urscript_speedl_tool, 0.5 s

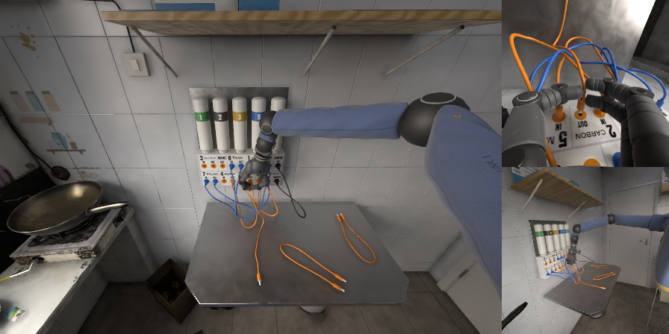R -2 555 722, -24 96 11, -97 -23 -8, 2, tips 0 -15 159, 15 9 161, -15 10 159. Base. Head 7 31. Camera 773, 0 52 86, 100 0 0

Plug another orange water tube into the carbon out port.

speedl(in_tool([-0.007, -0.001, 0.007, 0.01, -0.01, 0.00]), a=5)
rq_move(255)
set_thumb([0.000, 0.000, 0.000])
set_index([0.000, 0.000, 0.000])
set_middle([0.000, 0.000, 0.000])
set_base([0.000, 0.000, 0.000])
set_head([0.00, 0.00])
